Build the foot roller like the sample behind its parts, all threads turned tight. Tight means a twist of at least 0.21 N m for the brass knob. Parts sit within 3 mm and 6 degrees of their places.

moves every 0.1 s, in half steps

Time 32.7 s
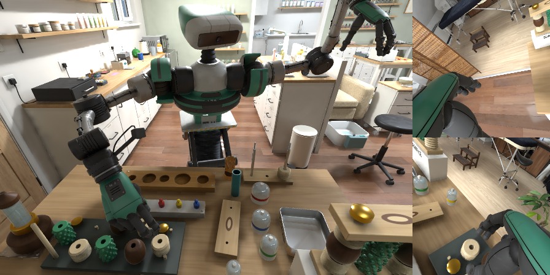C531 R458600330528595515546501411050t515514625i524579626m507579626r490540566l478539560e396566418 L623523423500600500456500590096t515512623i521394624m504394625r487393622l472396602e627543492

R428510459498498502500e509496493
R443506467
R458506475
R474504485
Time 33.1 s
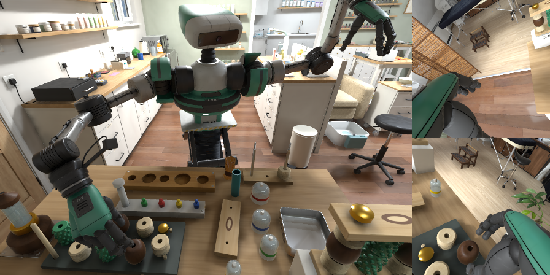C531 R446602323528595515546500411050t515514625i524579626m507579626r490540566l478539560e398565416 L623523423500600500456500590096t515512623i521394624m504394625r487393622l472396602e627542492

R487502494
hold
hold
hold
R500498500500498500500
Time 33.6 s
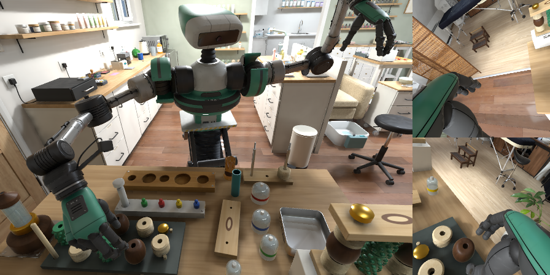C531 R445602322527595515546500411050t515514625i524579626m507579626r490540566l478539560e399565416 L623523423500600500456500590096t515512623i521394624m504394625r487393622l472396602e627542492

R510506501t500497500i499503500m500503500
R526516501
R534530502
R527542503
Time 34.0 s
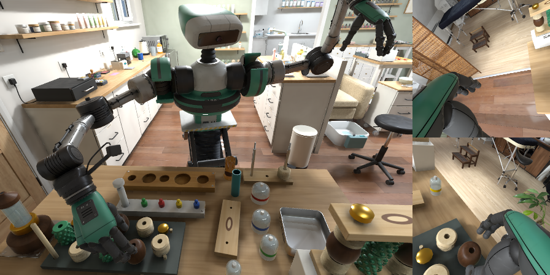C531 R449606322527595515547500412055t515512625i523582626m507582626r490540566l478539560e400567415 L623523423500600500456500590096t515512623i521394624m504394625r487393622l472396602e627542492

R512550502
R504546501
R500536500
R500526500
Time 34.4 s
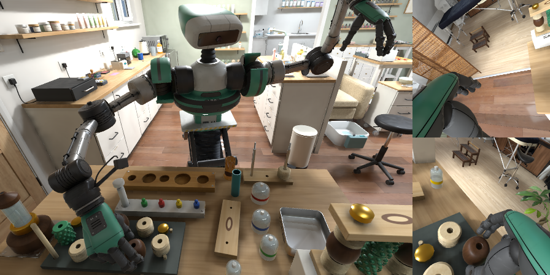C531 R450615322527595515547500412055t515512625i523582626m507582626r490540566l478539560e401570415 L623523423500600500456500590096t515512623i521394624m504394625r487393622l472396602e627542492

R500518500
hold
hold
hold
Rt500505500i500496500m500495500
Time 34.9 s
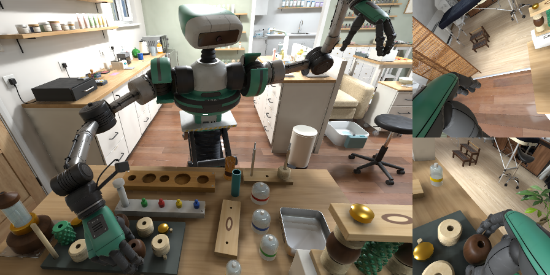C531 R450617322527595515547500412055t515512625i523582626m507582626r490540566l478539560e401571415 L623523423500600500456500590096t515512623i521394624m504394625r487393622l472396602e627542492

hold
Rt500505500i500495500m500494500
Rt500504500i500495500m500494500
Rt500504500i500494500m500499500
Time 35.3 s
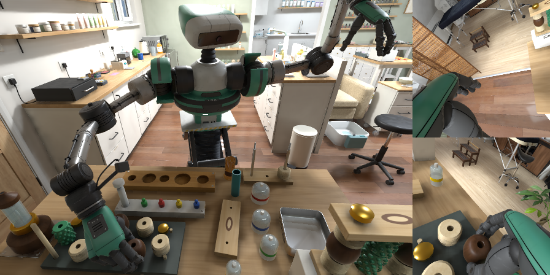C531 R450617322527595515547500412045t515516625i523576626m507576626r490540566l478539560e401571415 L623523423500600500456500590096t515512623i521394624m504394625r487393622l472396602e627542492

Rt500499500i500494500
Rt500505499i500497499m500496499
Rt501516497i500493498m499491497r500501498l501501498
Rt502526494i499490497m499487496r500500497
